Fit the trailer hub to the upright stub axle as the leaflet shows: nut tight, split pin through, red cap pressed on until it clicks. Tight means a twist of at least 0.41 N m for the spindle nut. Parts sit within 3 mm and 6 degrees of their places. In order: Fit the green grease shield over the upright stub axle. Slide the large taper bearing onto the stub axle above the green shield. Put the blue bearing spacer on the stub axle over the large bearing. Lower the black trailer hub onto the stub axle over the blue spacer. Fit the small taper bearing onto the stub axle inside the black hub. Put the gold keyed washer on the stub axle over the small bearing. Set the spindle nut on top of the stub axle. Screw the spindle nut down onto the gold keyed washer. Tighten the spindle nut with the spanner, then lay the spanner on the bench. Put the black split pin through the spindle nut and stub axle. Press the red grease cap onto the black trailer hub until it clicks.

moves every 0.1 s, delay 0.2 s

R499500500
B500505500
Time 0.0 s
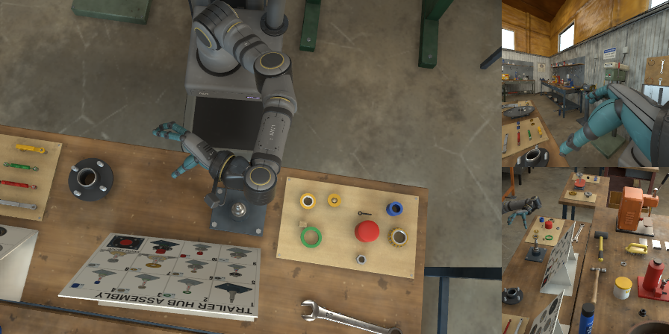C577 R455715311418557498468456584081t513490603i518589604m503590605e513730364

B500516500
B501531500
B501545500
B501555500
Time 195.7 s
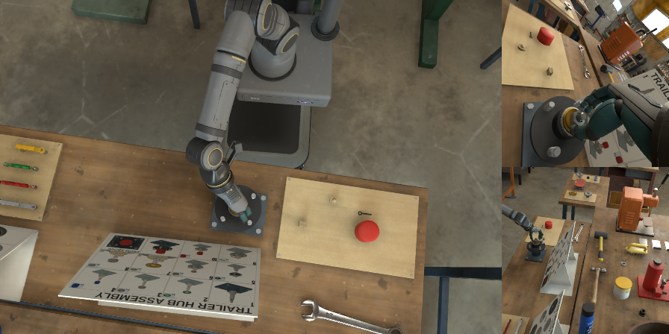C577 R492763291500600500555500416036t512515604i518564605m504563606e498697384

R499481500
R499487500
hold
hold
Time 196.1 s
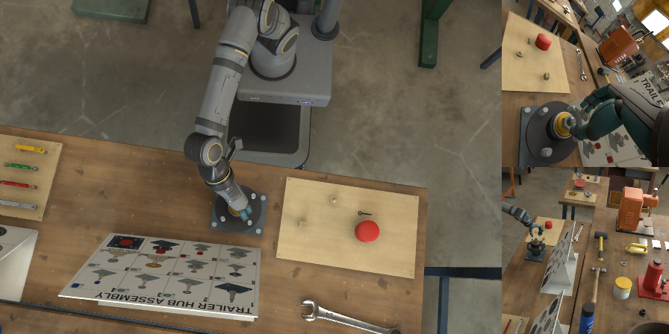C577 R492755291500600500555500416036t512515604i518564605m504563606e499697385

hold
R500500499
hold
B501503500
B503510500
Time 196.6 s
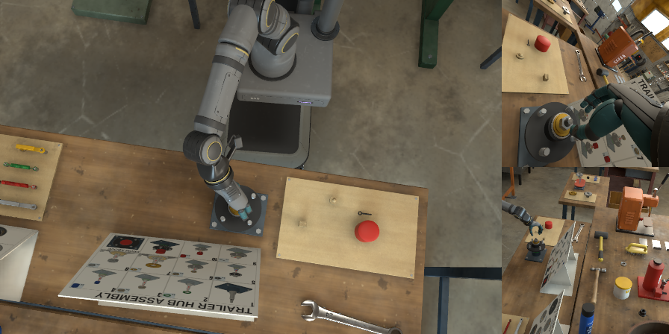C577 R492753291500600500555500416036t512515604i518564605m504563606e499697385

B506521500
B509533500
R502500499 B512544500
B514552500
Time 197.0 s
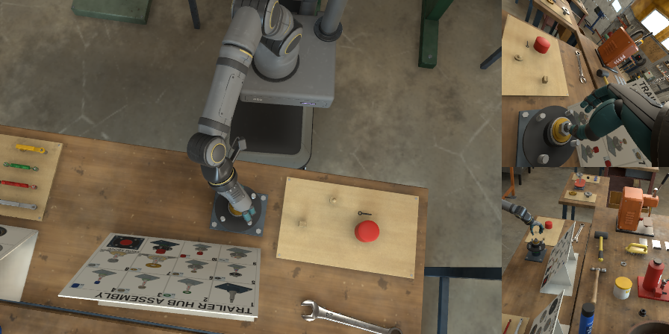C577 R494753290500600500555499416036t512515604i518564605m504563606e503697384

B516558500
B517562499
B517565499
B517565500
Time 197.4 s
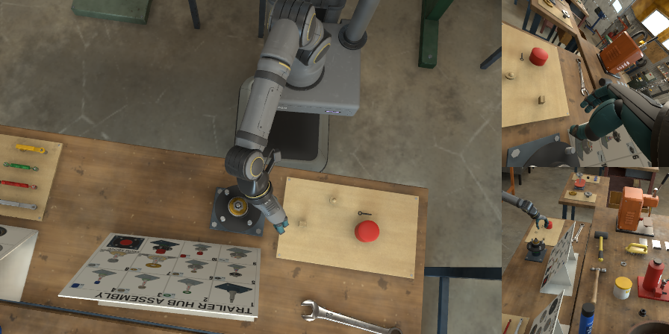C577 R516753282500600500555500416036t512515604i518564605m504563606e524697376

B517562500
B516557500
B514551500
B511543500
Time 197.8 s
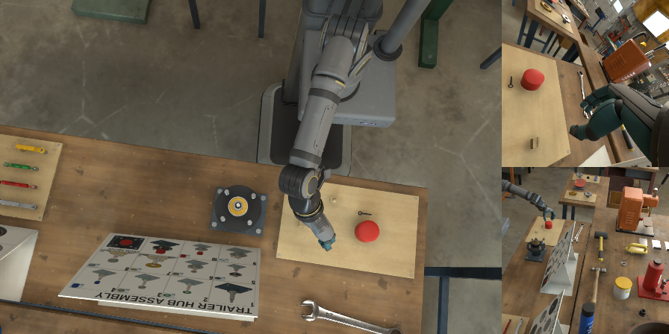C577 R540753274500600500554500416036t512515604i518564605m504563606e550697367

B509532500
B506521500
hold
hold
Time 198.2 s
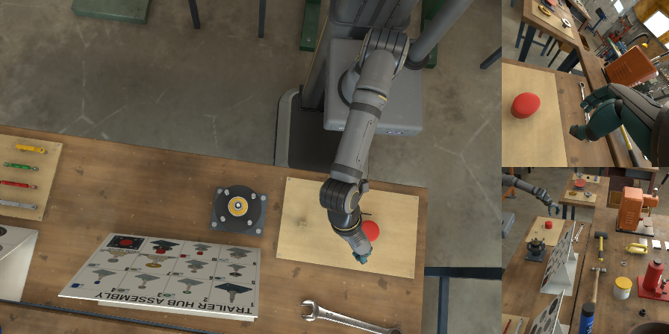C577 R561753266500600500554500416036t512515604i518564605m504563606e568697361

hold
hold
hold
hold
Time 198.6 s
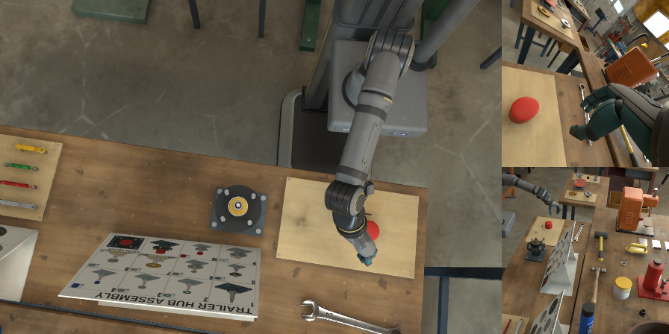C577 R563753266500600500554500416036t512515604i518564605m504563606e570697360

hold
R500503490500504500500t500495500i500505500m500505499
R501507480500509500500t500489500i500510500m500511499
R501517465500516500500t500485500i500515500m500515500
R501527454500522500500t501483500i500517500m500517500
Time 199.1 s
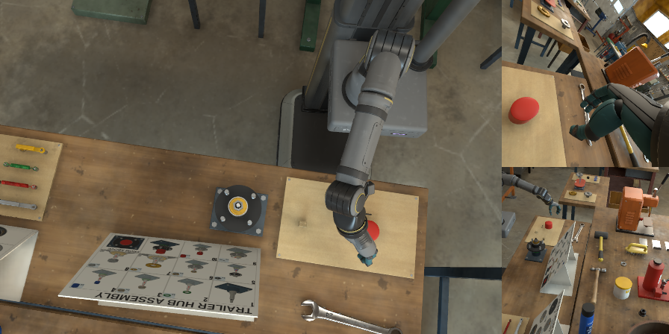C577 R563753265500600500554500416037t512514604i518565605m504564606e570697359

R502535448500526500500t501484499i500515499m500516500
R502539445500527500500
R503541446499528500500i500504499
R503542446499528501500
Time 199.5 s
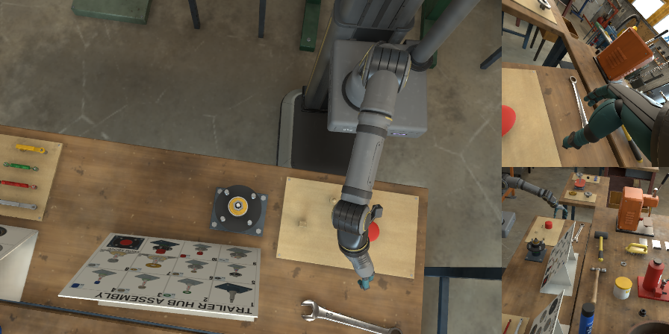C577 R563760252500600501535500406077t513495604i518585605m504584606e569701351

R503543447499528501500t500499500
R502543449499527501500
R502540455499524501500
R502534463499520501500
